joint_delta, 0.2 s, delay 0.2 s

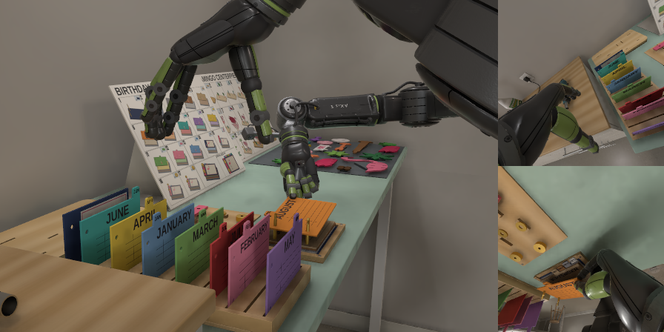R joints 69 57 -74 80 -60 88 -78, 455 -223 32, -24 95 -22, -13 -26 -96, 0, tips 15 41 124, 17 52 125, 7 45 63, -10 43 56, -22 42 51. L joints 113 60 -83 116 82 -88 56, 457 239 240, 0 0 -100, -100 0 0, 96, tips 15 12 123, 21 -106 124, 4 -106 125, -13 -107 122, -28 -104 102. Torso joints 333. Base. Camera 261 763 331, 27 -93 -23, -96 -29 2

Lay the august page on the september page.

R503496494499489502509500t506523490i505477488m500500500r500500500l500500500 B500500500
